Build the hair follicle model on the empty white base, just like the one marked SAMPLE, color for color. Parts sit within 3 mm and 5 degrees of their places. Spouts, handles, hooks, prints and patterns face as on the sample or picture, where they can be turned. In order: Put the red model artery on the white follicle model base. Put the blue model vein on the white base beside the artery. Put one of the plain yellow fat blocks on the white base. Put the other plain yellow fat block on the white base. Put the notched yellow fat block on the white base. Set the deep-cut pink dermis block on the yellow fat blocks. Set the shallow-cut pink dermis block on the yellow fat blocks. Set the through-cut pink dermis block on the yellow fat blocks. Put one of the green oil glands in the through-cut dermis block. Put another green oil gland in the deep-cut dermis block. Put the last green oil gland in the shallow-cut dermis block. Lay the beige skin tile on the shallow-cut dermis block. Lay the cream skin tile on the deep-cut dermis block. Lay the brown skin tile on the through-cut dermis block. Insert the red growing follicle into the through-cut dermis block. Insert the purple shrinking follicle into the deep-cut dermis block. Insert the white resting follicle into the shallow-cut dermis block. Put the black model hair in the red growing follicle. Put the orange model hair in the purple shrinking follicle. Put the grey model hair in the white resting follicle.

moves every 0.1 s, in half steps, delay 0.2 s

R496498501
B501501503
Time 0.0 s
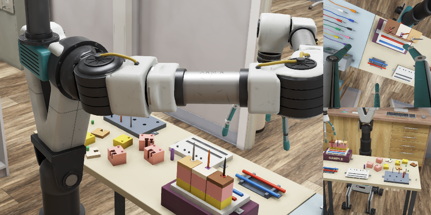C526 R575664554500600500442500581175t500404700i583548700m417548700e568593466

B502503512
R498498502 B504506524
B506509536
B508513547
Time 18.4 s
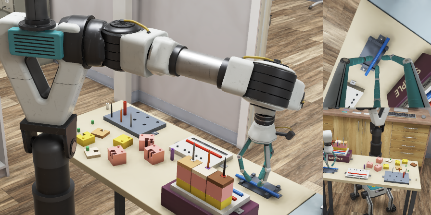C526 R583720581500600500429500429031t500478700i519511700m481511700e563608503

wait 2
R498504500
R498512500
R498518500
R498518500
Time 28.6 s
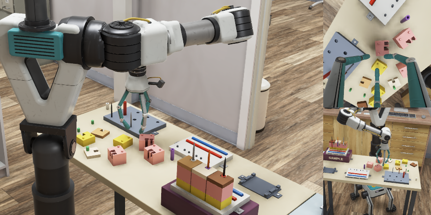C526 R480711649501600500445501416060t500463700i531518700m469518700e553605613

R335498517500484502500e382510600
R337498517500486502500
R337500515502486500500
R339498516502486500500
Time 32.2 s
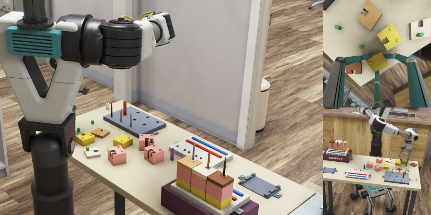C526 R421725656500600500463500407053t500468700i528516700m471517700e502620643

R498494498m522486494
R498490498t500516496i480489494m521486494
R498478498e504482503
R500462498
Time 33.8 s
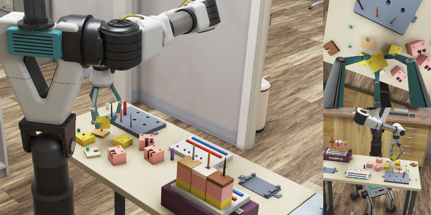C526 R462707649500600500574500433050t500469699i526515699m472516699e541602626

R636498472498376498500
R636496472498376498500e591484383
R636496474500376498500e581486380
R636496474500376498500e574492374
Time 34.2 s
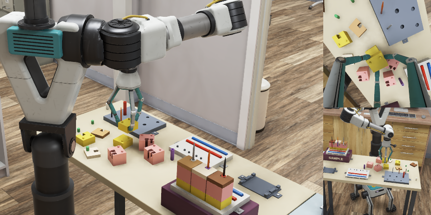C526 R482707646500600500599500488050t500469699i526515699m472516699e553600613

R636498474500376500500e567500369
R638498474498376500500i481490494m520484493e558500370
R630502473498382500500e547510376
R617506477500392498500e537522389
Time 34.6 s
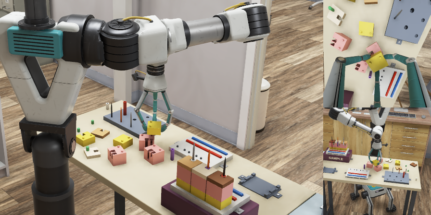C526 R505707642500600500583500555050t500469699i526515699m472516699e566598593

R595522479500412498500
R569536485500434498500
R542546491500458498500i483489495m521485493
R521542495
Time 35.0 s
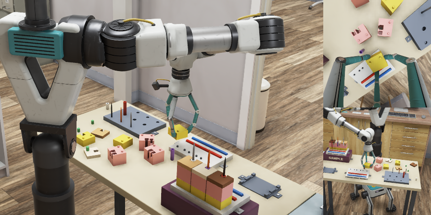C526 R524710638500600500539500592050t500469699i525516699m471516699e573601574

R507528497
hold
hold
R496498499
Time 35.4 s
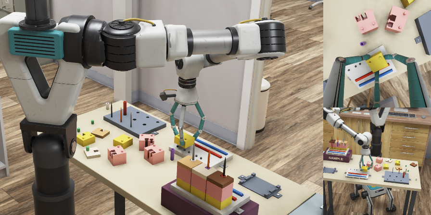C526 R529716637500600500526500597050t500469699i525515699m471516699e573603572

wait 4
R496496499
hold
hold
Rt499516496i483488495m522485493
hold
hold
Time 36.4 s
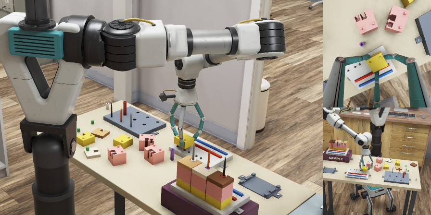C526 R528717638500600500526500596050t500469699i525515699m471516699e573603572

R496500499500498500500
R496506499500496500500
R494508499
R496506499502496498500
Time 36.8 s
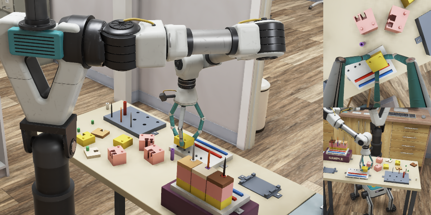C526 R528717638500600500526500597050t500469699i526515699m472516699e573603572

R496506499
R496508497
R497512495500500500500
R496514497
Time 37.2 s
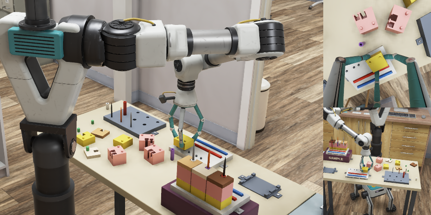C526 R528719638501600501524499597050t500469699i526515699m472516699e573604573

R496514497
R496512497t499516496i484489495m521485493
R496508497
hold
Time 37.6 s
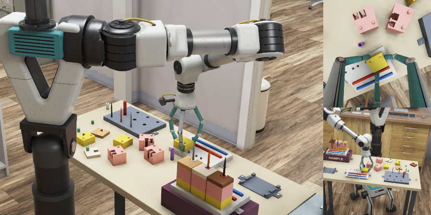C526 R528721638501600501524499597049t500469699i525515699m471516699e573605574

hold
R496502497
R497500495t499512498i489491498m516489496
R497498495t500504499i496497499m506496499
Rt500499500i501500500m499500500
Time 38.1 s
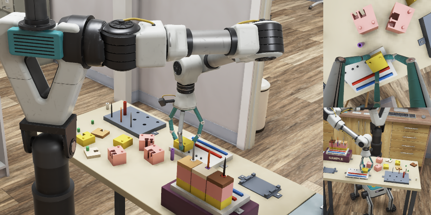C526 R528721638501600501524499597049t500470698i525515698m471516699e573605574

R496498497t500499500i501500500m499500500
Rt500498500i501500500m499500500
Rt500497500i502500500m499500500
Rt500495500i506503500m496502500
Rt500495500i506503500m496502500
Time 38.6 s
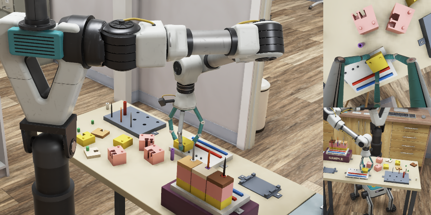C526 R528721638501600501524499597055t500467699i527517699m469518699e573605574

Rt500496501
R498492500i502501501m500500501
R498484498
R496468499m501500500
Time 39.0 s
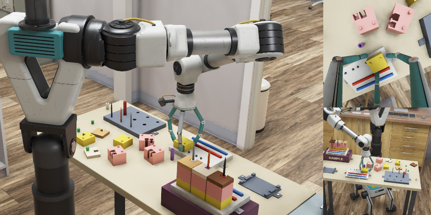C526 R528721637501600501524499597066t500461699i533520699m465520699e573605574

R492452499500498500500
R477446502500494500500
R457452505500486500500
R427466512500478500500
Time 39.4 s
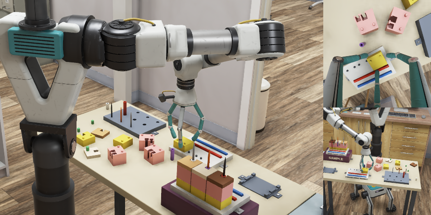C526 R527715638500600501523499597066t500461699i534520700m466520699e573603572

R398482515498466500500e477488579
R373492519498458500500e463490609
R356498523498454500500e450492628
R348498523500452500500t500498500i502500500m499501500e440496630
